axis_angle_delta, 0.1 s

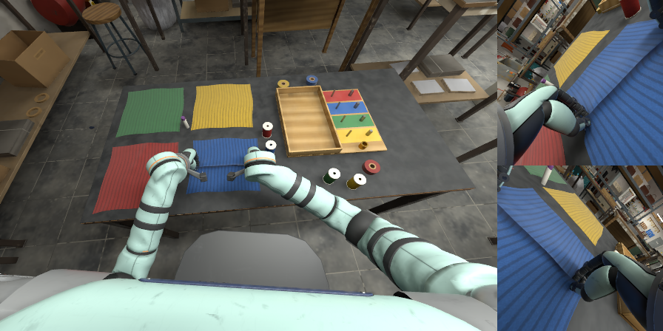R 428 10 12, 0 0 -100, 100 9 0, 0, tips 14 34 103, 18 45 104, 3 45 104. L 412 209 12, 1 0 -100, -100 -9 -1, 0, tips 13 -32 103, 18 -43 105, 3 -39 102. Base. Camera 139 4 583, 45 3 -89, 5 -100 -1

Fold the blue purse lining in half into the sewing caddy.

right position: -0.1 0.1 0.5; rotation: -0.29 0.92 0.26 0.2; thumb: 0.4 2.8 -1.6; index: -0.2 -2.1 -1.1; middle: 0.1 -1.0 -0.5
left position: 0.0 0.1 0.6; rotation: 0.52 0.72 -0.45 0.2; thumb: 0.4 -3.0 -1.7; index: -0.3 2.4 -1.2; middle: 0.1 0.7 -0.4
